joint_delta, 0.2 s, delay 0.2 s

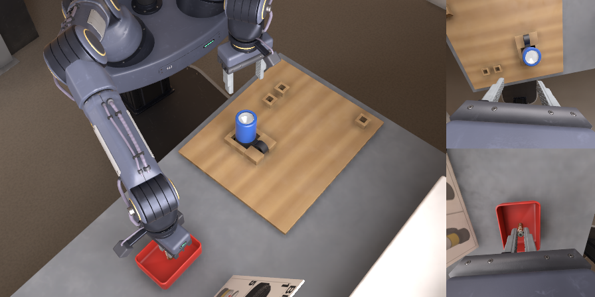R joints 20 54 8 47 -27 75 -108, 617 -407 804, 0 0 -100, -99 -15 0, 13. L joints -17 46 35 79 -39 80 -130, 454 -52 924, 0 0 -100, -16 -99 0, 70. Torso joints 405. Base. Camera 1027 -575 1844, -42 34 -84, 64 77 -2

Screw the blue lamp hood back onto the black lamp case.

R500499500498500503499519 B500500500
